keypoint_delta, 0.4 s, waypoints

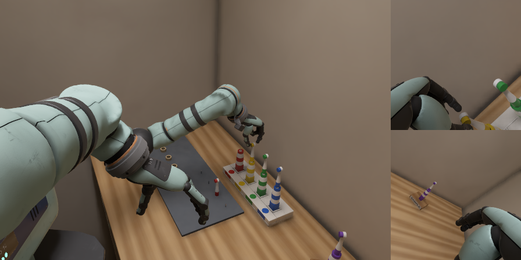R -45 381 350, 0 100 0, 99 0 -10, 81, tips 13 -10 103, 18 89 104, 3 90 105. L 179 588 836, 5 100 0, -89 4 -45, 13, tips 13 -21 104, 13 -57 105, 5 -37 60. Base. Camera 1586, -1 54 84, 100 2 0

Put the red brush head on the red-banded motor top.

R499500500501500499501500499 L448491478493499499502500502t500500501m500500503 B500500500
